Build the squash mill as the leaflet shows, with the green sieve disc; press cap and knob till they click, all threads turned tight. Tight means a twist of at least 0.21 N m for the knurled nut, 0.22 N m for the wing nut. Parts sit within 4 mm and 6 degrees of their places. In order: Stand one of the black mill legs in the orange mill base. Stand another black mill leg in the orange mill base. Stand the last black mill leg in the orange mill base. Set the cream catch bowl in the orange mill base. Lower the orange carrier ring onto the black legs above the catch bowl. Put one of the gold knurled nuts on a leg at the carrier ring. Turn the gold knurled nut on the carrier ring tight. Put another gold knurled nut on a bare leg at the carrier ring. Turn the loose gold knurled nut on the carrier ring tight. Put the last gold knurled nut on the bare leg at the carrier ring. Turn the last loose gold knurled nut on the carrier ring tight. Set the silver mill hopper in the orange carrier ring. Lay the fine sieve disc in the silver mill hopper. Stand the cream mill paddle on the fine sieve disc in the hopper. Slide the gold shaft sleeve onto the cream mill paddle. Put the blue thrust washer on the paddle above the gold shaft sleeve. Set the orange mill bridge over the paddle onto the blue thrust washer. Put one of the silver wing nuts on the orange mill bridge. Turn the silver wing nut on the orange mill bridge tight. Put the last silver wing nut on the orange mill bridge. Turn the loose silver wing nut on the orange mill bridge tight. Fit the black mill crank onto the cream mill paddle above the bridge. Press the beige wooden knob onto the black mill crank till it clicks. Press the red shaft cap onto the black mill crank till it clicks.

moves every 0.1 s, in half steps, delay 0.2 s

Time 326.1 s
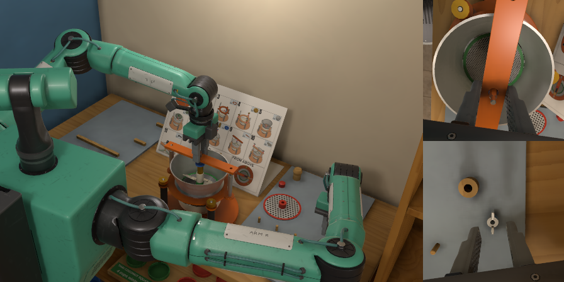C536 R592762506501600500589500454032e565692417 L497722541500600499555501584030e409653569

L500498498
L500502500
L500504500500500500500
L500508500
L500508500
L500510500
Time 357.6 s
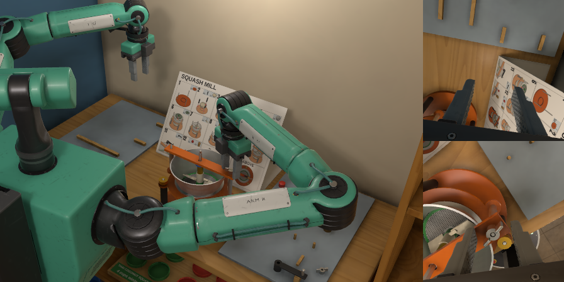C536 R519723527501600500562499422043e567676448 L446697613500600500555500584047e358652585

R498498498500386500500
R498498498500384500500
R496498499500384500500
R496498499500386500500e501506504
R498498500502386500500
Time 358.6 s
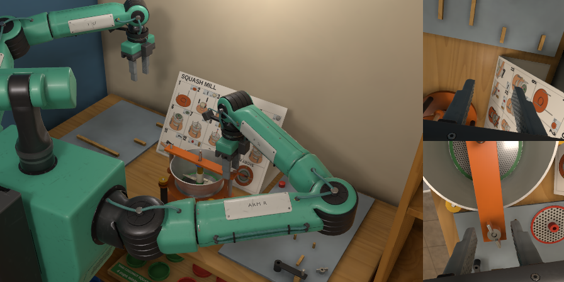C536 R519723527500600501542499591043e567680448 L446697613500600500555500584047e358652586

hold
R496498497
hold
hold
R498498500500500500460
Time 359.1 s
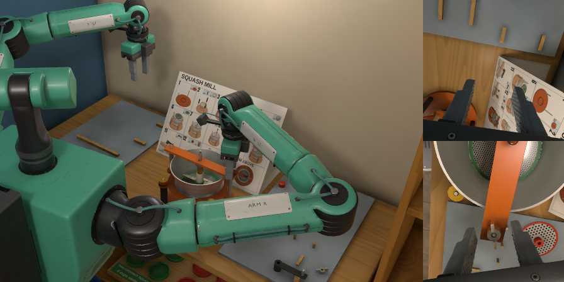C536 R519723527500600501521499598043e567681448 L446697613500600500555500584047e358652585

R498498500500500500460
R498498500500500500463
hold
R496498497
hold
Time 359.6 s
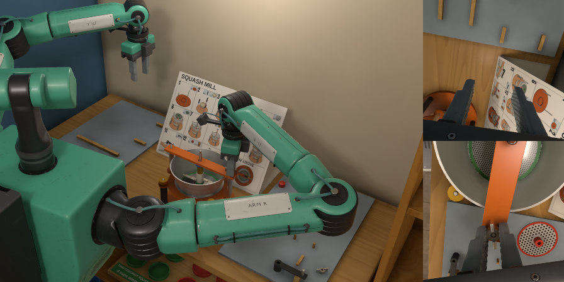C536 R519723527500600501521499598015e567681448 L446697613500600500555500584047e358652585

R496498497500524500500
R496498497500568500500e500494500
R496498497500602500500
R496498497500612500500
R496498497500616500500e497490504
R496498497500616500500
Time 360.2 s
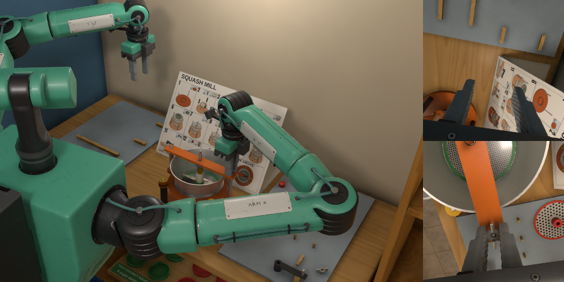C536 R519723527500600501573499568015e567680448 L446697613500600500555500584047e358652586

R498498498500616500500
R498498498500614500500
R498498498500614500500e497488506
R498498498500614500500
R498498498500616500500
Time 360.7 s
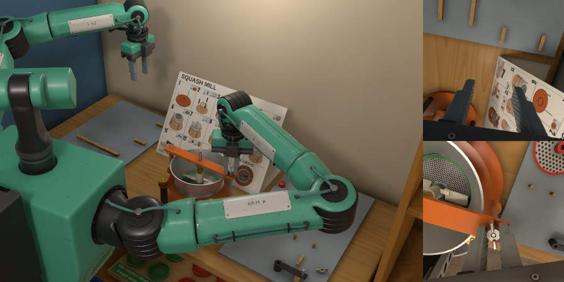C536 R519723527501600501596499472015e567678448 L446697613500600500555500584047e358652585

R498498498500616500500
R498498498500616502500e497490504
R498498498500616502500
R498498498500614500500
R498498498500614500500
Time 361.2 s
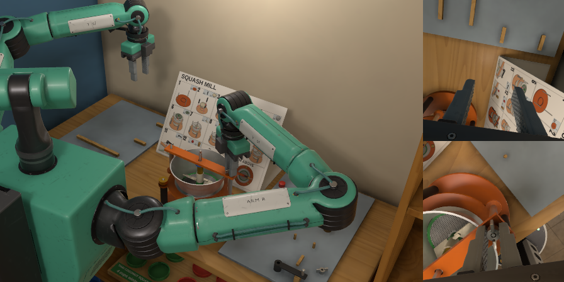C536 R519723527501600500525500403015e567676447 L446697613500600500555500584047e358652585

R498498498500616500500e497488504
R498496498500616500500
R498496498500592500528
R498496498500546500500
hold
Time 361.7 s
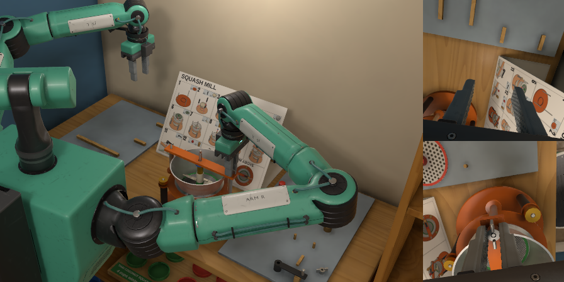C536 R519723527501600500435500424018e566674447 L446697613500600500555500584047e358652586

R496498497
R496498497500500500500
hold
hold
R498498500500456500500
R498498500500418500460e499500506
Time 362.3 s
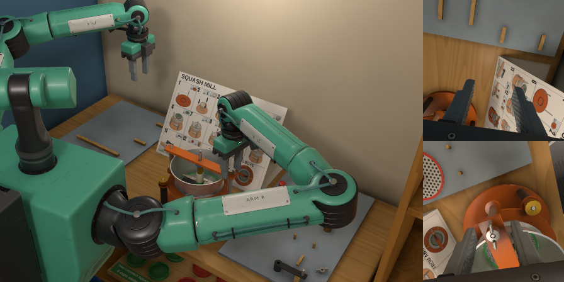C536 R519722526500600500430500428043e566674447 L446697613500600500555500584047e358652586

R498500500500434500460
R496498499500472498472
hold
R496498497500504500500
R496498497500524500500
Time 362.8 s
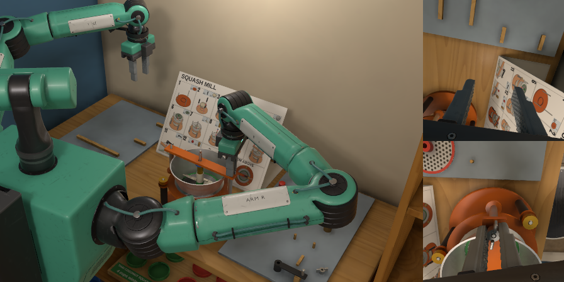C536 R519723527501600500465500406014e566674447 L446697613500600500555500584047e358652585

R496498497500546500500
R496498497500556500500
R496498497500554500529
R496498497500536500500
hold
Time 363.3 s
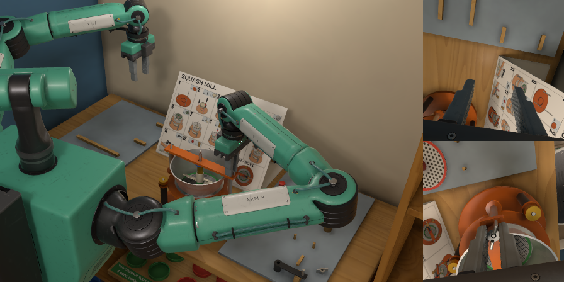C536 R519723527501600500438500422014e566674447 L446697613500600500555500584047e358652585

hold
R498498500500494500500
R498498500500458500500
R496498499500416500500e501502504
R496498499500394500500
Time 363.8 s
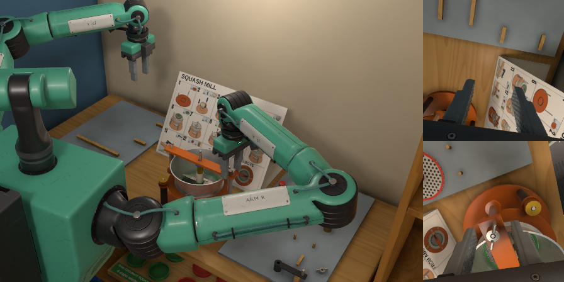C536 R519723526501600500438500422043e566674447 L446697613500600500555500584047e358652585

R498498500500390500500
R498498500500390500500
R498498500500390500500e502504502
R496498497500390500500
R496496497502390500500
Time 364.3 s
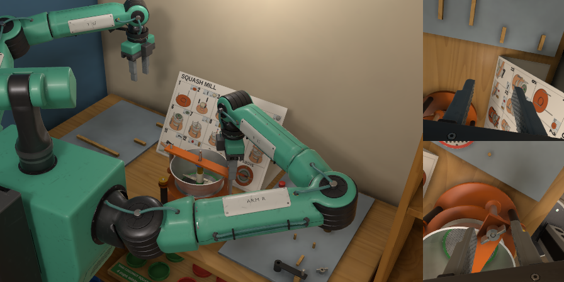C536 R519723527500600500520500402043e567676448 L446697613500600500555500584047e358652586

R498498500502388500500
R498498500500388498500e501504504
R498498500500390498500
R496498499500390500500
R498498498500390500500
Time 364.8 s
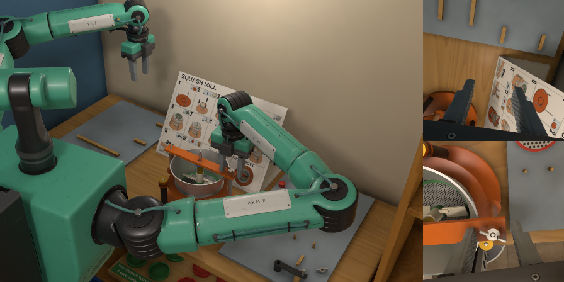C536 R519723527501600500593499462043e567678448 L446697613500600500555500584047e358652586

R498498498500392500500e499502504
R498498500500390500500
R496498499500390500500
R496498499500390500500
R496498497500390500500e502504502
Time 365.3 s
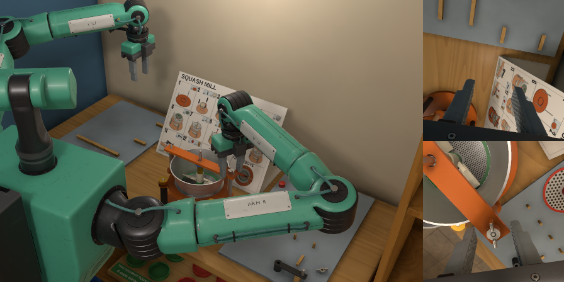C536 R519723527500600500582499557043e567679448 L446697613500600500555500584047e358652585

R498498498500390500500
R498498498500390500500
R498498500500390500500
R496498499500390500500e501506504
R496498499500390500500
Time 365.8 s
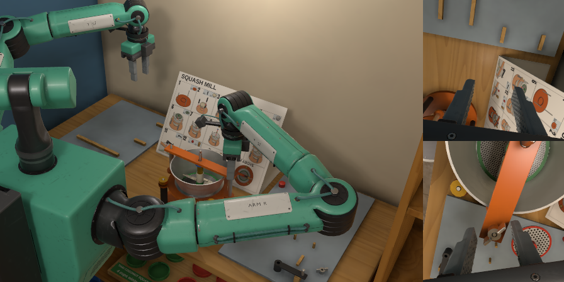C536 R519723526500600500499500600043e567681448 L446697613500600500555500584047e358652586

R496498497500390500500
R498498498500390500500e502506502
R498498498500388500500
R498498500500390500500
R496498499500398500500e501502504
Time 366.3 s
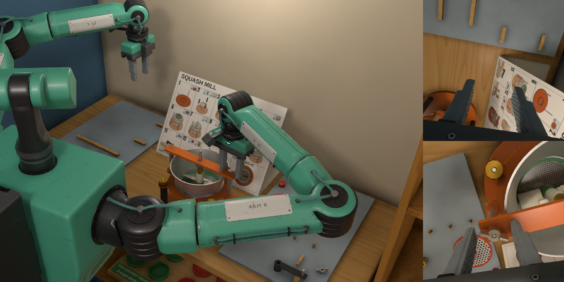C536 R519723526500600500416500554043e567683449 L446697613500600500555500584047e358652585

R496498499500434500500
hold
hold
R498498500500500498460
R498498500500500498460
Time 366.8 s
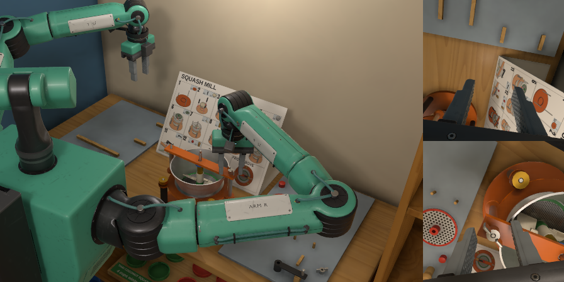C536 R519722526500600500400500498043e567683449 L446697613500600500555500584047e358652586

R498498498500500500469
hold
hold
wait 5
R496498499500542500500
R496498499500582500500
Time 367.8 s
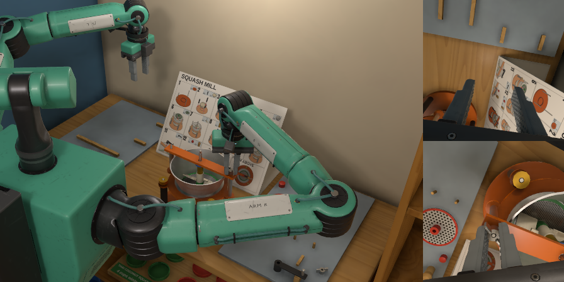C536 R519722527500600500400500498014e567683449 L446697613500600500555500584047e358652586

R496498499500602500500
R498498498500604500500e498490500
R498498498500604500500
R498498498500604500500
R498498498500604500500
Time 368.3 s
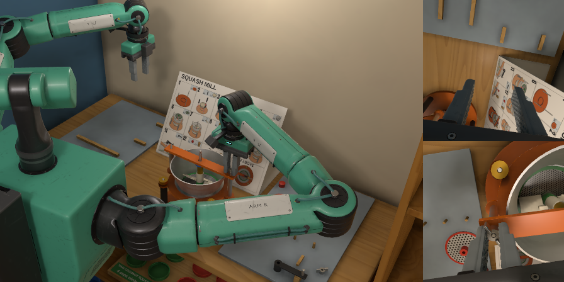C536 R519723527500600500419500559014e567683449 L446697613500600500555500584047e358652586

R498498498500604500500
R498498498500606500500e498490502
R498498498500606500500
R498498498500606500500
R498498498500604500500
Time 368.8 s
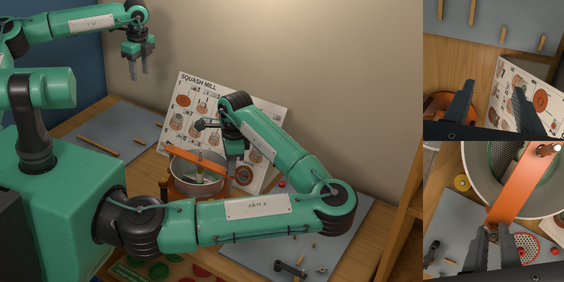C536 R519723527500600501499499600014e567681448 L446697613500600500555500584047e358652585

R498498498500604500500e500492500
R498498498500606500500
R499498496500604500500
R499498496500600500500
R499498496500574500500e497492504
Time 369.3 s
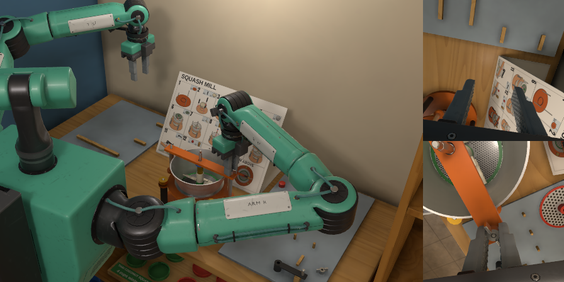C536 R519723527500600501580499560014e567679448 L446697613500600500555500584047e358652586

R499498496500546500500
R497498495500532500500
R497498495500528500500
R497498495500528500500
R497498495498530500500
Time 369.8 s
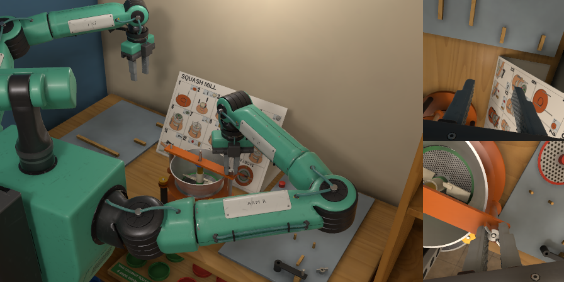C536 R519723527501600501600499504014e567678448 L446697613500600500555500584047e357652585

R497498495498530502500
R497498495500528502500
R497498495500528500500
R497498495500528500500
R497498495498528500500
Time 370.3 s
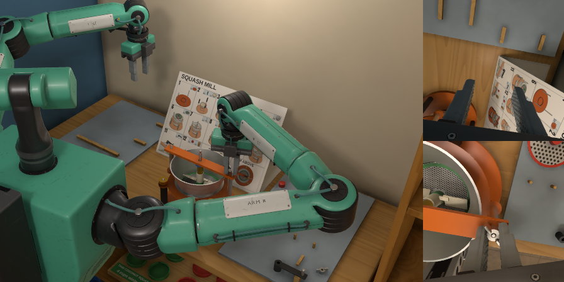C536 R519723527501600501597500475014e567678448 L446697613500600500555500584047e358652585

R497498495498528500500e499492504
R497498495500528500500
R497498495498528500500
R497498495498530500500
R497498495500530500500
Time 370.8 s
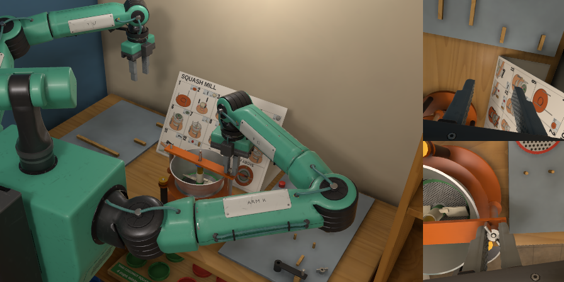C536 R519723527501600501587500451014e567677448 L446697613500600500555500584047e357652585

R497498495500528500500
R497498495498528500500
R497498495498528500500
R497498495500528500500
R497498495500522500500
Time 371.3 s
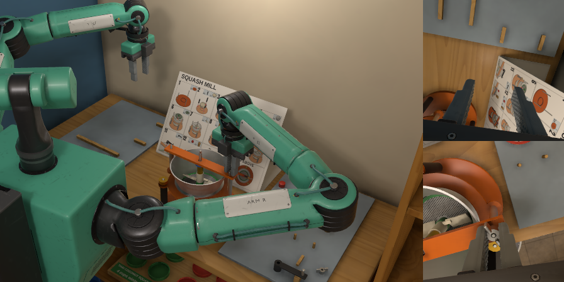C536 R519723527501600501574500432014e567677448 L446697613500600500555500584047e357652585

R496498497500498500500
hold
hold
hold
hold
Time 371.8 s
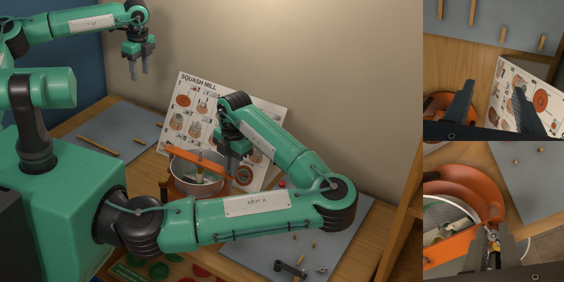C536 R519723527501600501567500425014e567677448 L446697613500600500555500584047e357652585

R496498497500506500500
R496498497500512500500
hold
hold
hold
R498498498500506500500
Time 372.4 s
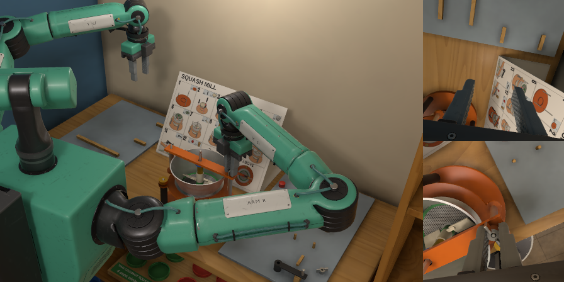C536 R519723527501600501563500422014e567677448 L446697613500600500555500584047e358652585

R498498498500510500500
hold
hold
R498498498500504500529
hold
hold
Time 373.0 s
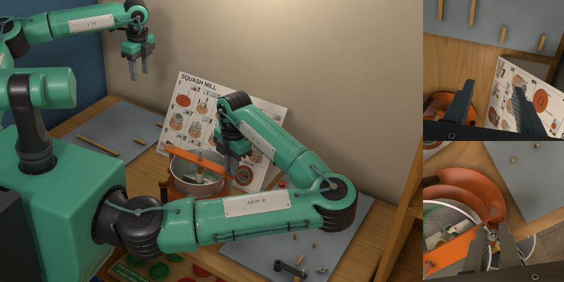C536 R519723527501600501560500420014e567677448 L446697613500600500555500584047e358652585

hold
R496494499
R498476498
R505456493
R522452480
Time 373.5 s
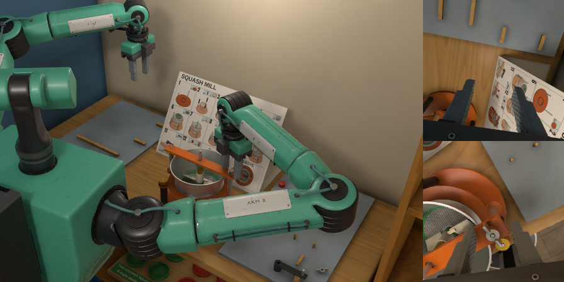C536 R519722527501600501559500419043e567677447 L446697613500600500555500584047e358652585

R539462467500500500489
R550482461
R553500459
R555522456
R560538453498502500500
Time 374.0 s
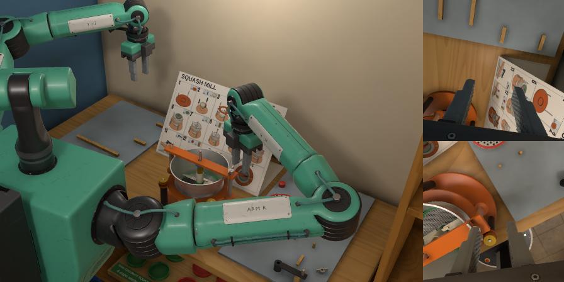C536 R526714521501600501559501419032e567678439 L446697613500600500555500584047e358652586

R565550449
R572556445
R575560441
R575560441
R574560443500502500500
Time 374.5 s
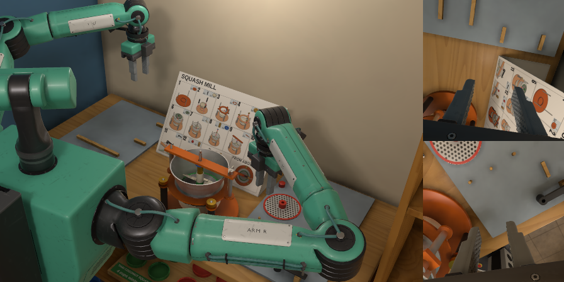C536 R543724509500600500558500418032e566687420 L446697613500600500555500584047e358652586

R577560441
R574558443
R575558441
R575560441500502498500e476516455
R572558445e481516464 Le506506501
